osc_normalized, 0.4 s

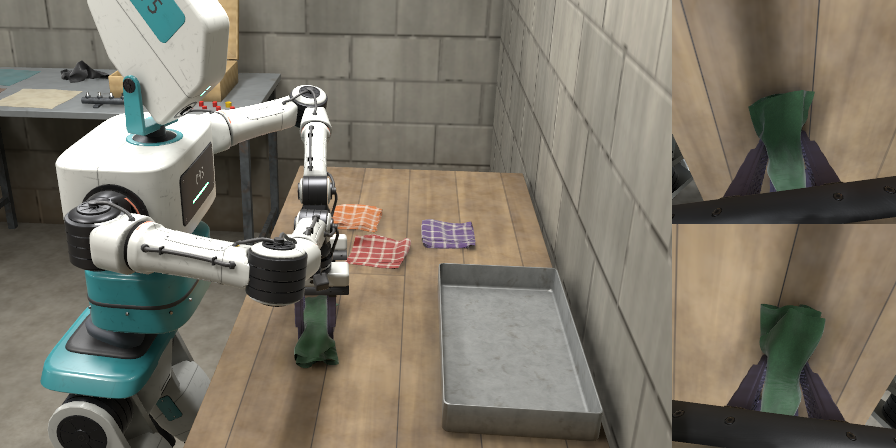R 358 19 15, -2 14 -99, -99 -15 0, 47. L 346 103 16, 4 -27 -96, 99 14 0, 46. Base. Camera 571 -1337 876, -12 91 -41, 99 13 0

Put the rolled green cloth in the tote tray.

[0.003, -0.001, -0.002, -0.001, 0.003, 0.006, 0.36, 0.000, 0.000, 0.000, 0.000, 0.000, 0.000, 0.37, 0.000, 0.000, 0.000]
